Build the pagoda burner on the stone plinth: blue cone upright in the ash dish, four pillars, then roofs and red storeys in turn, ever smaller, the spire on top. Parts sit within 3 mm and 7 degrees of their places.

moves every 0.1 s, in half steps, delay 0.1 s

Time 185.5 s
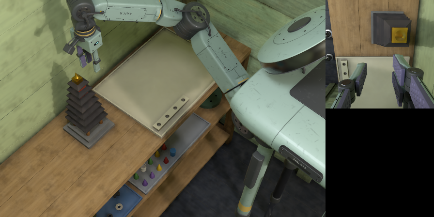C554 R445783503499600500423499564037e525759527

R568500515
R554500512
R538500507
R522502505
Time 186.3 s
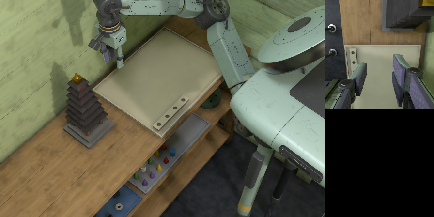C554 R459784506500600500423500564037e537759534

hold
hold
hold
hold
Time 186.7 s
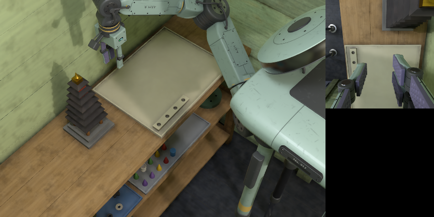C554 R459784506500600500423500564037e537759534

hold
hold
hold
hold
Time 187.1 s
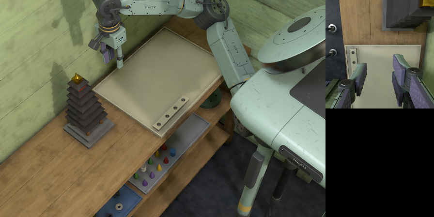C554 R459784506500600500423500564037e537759534

done
